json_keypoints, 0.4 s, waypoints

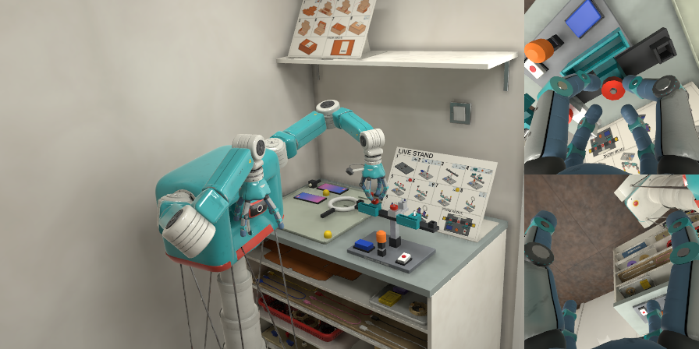R 285 -210 359, 0 0 -100, 0 100 0, 126, tips 0 -73 123, 72 0 123, 0 72 123, -72 0 123. L 381 403 200, 0 0 -100, -100 10 0, 35, tips 0 24 123, 24 0 123, 0 -24 123, -24 0 123. Base. Camera 1040 -1264 961, -53 78 -34, 84 53 -11
{"right": {"points": [285.6, -209.7, 479.2, 285.4, -282.8, 359.2, 285.5, -136.7, 359.2], "thumb": [0.0, -72.6, 123.2], "index": [72.4, 0.0, 123.3], "middle": [0.0, 72.4, 123.3], "ring": [-72.4, 0.0, 123.3]}, "left": {"points": [380.6, 403.5, 319.8, 353.9, 405.9, 199.7, 408.3, 400.5, 199.9], "thumb": [0.0, 24.1, 123.0], "index": [24.0, 0.0, 122.9], "middle": [0.0, -24.0, 122.9], "ring": [-23.9, 0.0, 122.9]}, "base": [0.0, 0.0, 0.000]}

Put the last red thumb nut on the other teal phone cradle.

{"right": {"points": [285.2, -209.8, 478.5, 285.0, -283.0, 358.5, 285.1, -136.9, 358.4]}, "left": {"points": [379.9, 410.2, 321.8, 350.9, 411.6, 201.9, 408.3, 407.1, 201.8], "thumb": [0.0, 27.2, 123.0], "index": [27.1, 0.0, 122.9], "middle": [0.0, -26.9, 122.9], "ring": [-26.9, 0.0, 122.8]}, "base": [0.1, 0.0, 0.000]}
